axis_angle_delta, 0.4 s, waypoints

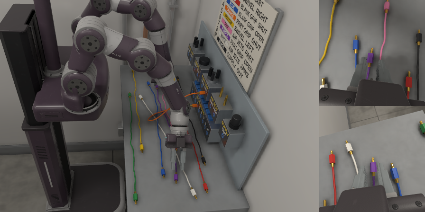R 405 -353 50, -7 -67 -74, -100 8 2, 24. L 403 176 52, 2 59 -81, 100 -2 1, 24. Base. Camera 175 -955 888, 16 74 -65, 99 -13 9

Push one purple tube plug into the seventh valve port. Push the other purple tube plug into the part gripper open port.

right position: -0.1 -1.0 -3.1; rotation: 0.12 -0.33 -0.94 1.7
left position: -0.2 1.5 -3.3; rotation: 0.10 0.12 -0.99 0.5
base: 0.0 0.0 0.0
